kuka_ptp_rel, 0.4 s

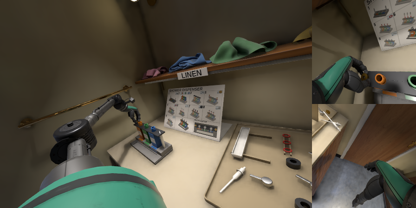R joints 37 55 -10 144 47 -101 47, 447 -217 93, 0 0 -100, 100 1 0, 96, tips 15 -12 123, 21 106 124, 4 106 125, -13 107 122, -28 104 102. L joints 79 109 -64 49 106 -59 -13, 279 857 145, 1 -2 -100, -70 -71 0, 16, tips 19 -30 124, 24 -59 124, 5 -64 125, -10 -43 56, -22 -42 51. Torso joints 123. Base. Head 67 9. Camera 176 85 439, 32 91 -27, 88 -39 -27

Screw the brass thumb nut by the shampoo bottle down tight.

R: PTP_REL {A1 0.05, A2 -0.02, A3 -0.06, A4 -0.04, A5 -0.02, A6 0.00, A7 -0.01}
L: PTP_REL {A1 -0.02, A2 -0.06, A3 0.04, A4 -0.07, A5 -0.04, A6 -0.02, A7 -0.01}
L: GRIP(29.0)
L: SET_thumb({thumb_x -1.4, thumb_y 9.0, thumb_z 0.4})
L: SET_index({index_x 0.7, index_y -9.6, index_z 1.3})
L: SET_middle({middle_x -0.2, middle_y -7.9, middle_z 0.1})
L: SET_ring({ring_x 0.1, ring_y 1.0, ring_z 2.1})
